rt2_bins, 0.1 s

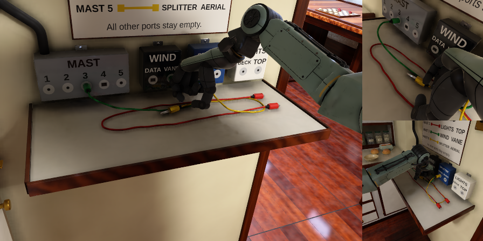R 689 -3 34, -7 28 -96, 99 13 -3, 14, tips 22 33 129, 23 79 131, 8 53 89, -13 48 80. Camera 160 463 415, 65 -55 -52, -62 -79 6

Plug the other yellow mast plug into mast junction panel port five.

0 128 126 127 131 127 131 227 128 128 128 128 128 128 128 128 128 128 128 128
